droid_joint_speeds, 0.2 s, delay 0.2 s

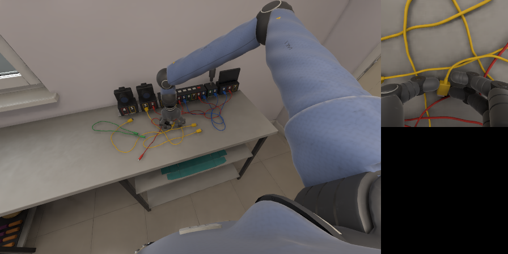R joints 100 27 -122 105 -60 -7 92, 756 -121 5, 14 -2 -99, 29 96 2, 18, tips 0 -21 158, 15 20 161, -15 19 160. Torso joints 759. Base. Head -19 49. Camera 132 -30 712, 62 -21 -76, -32 -95 0

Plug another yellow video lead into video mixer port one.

[0.01, 0.00, 0.01, 0.01, -0.01, 0.01, 0.00, 0.89, 0.000, 0.000, 0.000, 0.000, -0.005, -0.004, 0.000, 0.000, 0.000, 0.000, 0.000, 0.000, 0.00, 0.00, 0.00]
